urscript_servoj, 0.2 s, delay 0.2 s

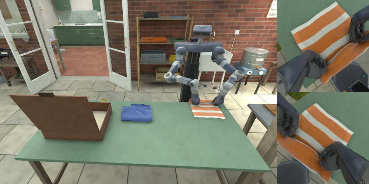R joints 29 60 -73 75 62 -84 38, 503 -82 828, -52 16 -84, 85 15 -50, 2, tips 16 40 123, 21 57 125, 4 56 125, -12 56 122, -28 57 109. L joints 26 67 -80 65 78 -84 34, 501 90 828, -65 -15 -75, -76 16 63, 0, tips 16 -42 123, 22 -56 125, 4 -55 124, -12 -50 121, -28 -53 109. Torso joints 548. Base. Camera 1811 -605 1744, -85 -5 -52, -5 100 -2
servoj([0.5006, 1.0444, -1.2820, 1.3131, 1.0870, -1.4644, 0.6684]) # right
rq_move(250) # right
set_thumb([0.016, 0.040, 0.123]) # right
set_index([0.021, 0.057, 0.125]) # right
set_middle([0.004, 0.056, 0.125]) # right
set_ring([-0.012, 0.056, 0.122]) # right
set_little([-0.028, 0.057, 0.109]) # right
servoj([0.4611, 1.1748, -1.4023, 1.1395, 1.3540, -1.4639, 0.5998]) # left
rq_move(255) # left
set_thumb([0.016, -0.042, 0.123]) # left
set_index([0.022, -0.056, 0.125]) # left
set_middle([0.004, -0.055, 0.124]) # left
set_ring([-0.012, -0.050, 0.121]) # left
set_little([-0.028, -0.053, 0.109]) # left
set_torso([0.548])
set_base([0.000, 0.000, 0.0000])

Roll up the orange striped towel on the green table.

servoj([0.5683, 1.0222, -1.3381, 1.4394, 0.9853, -1.3791, 0.7195]) # right
rq_move(204) # right
set_thumb([0.015, 0.027, 0.124]) # right
set_index([0.021, 0.062, 0.125]) # right
set_middle([0.004, 0.062, 0.126]) # right
set_ring([-0.012, 0.063, 0.122]) # right
set_little([-0.028, 0.065, 0.109]) # right
servoj([0.4668, 1.1707, -1.4053, 1.1478, 1.3492, -1.4589, 0.6027]) # left
set_thumb([0.019, -0.068, 0.110]) # left
set_index([0.020, -0.040, 0.118]) # left
set_middle([0.004, -0.048, 0.121]) # left
set_ring([-0.013, -0.051, 0.121]) # left
set_little([-0.028, -0.054, 0.109]) # left
set_base([0.000, 0.000, 0.0002])
